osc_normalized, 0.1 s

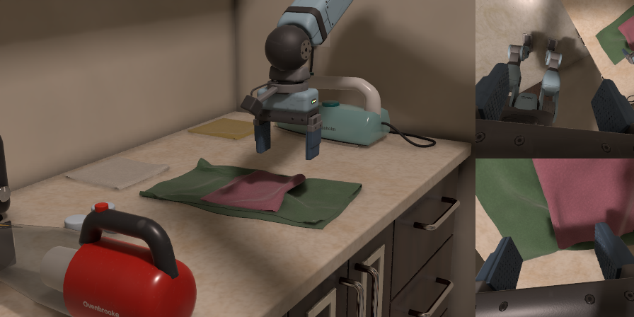R 521 -441 97, 0 0 -100, 76 -65 0, 83. L 584 -84 488, 0 0 -100, 0 -100 0, 94. Camera 830 697 440, -18 -94 -29, -98 20 -2

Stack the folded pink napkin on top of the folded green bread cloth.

[-0.053, 0.019, 0.112, 0.000, -0.002, 0.004, -0.94, 0.000, 0.000, 0.000, 0.000, 0.000, 0.000, -1.00]
